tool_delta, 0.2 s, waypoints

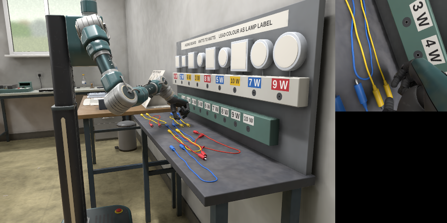R 68 269 1240, 24 94 -24, 71 -1 70, 10, tips 17 29 107, 18 64 108, 6 44 75, -10 40 66, -21 39 60. Base. Camera 1085, 0 18 98, 100 3 0

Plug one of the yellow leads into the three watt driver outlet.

R508496521502500505501t500500500i500500500m500500500r500500501l501500500 B500500500
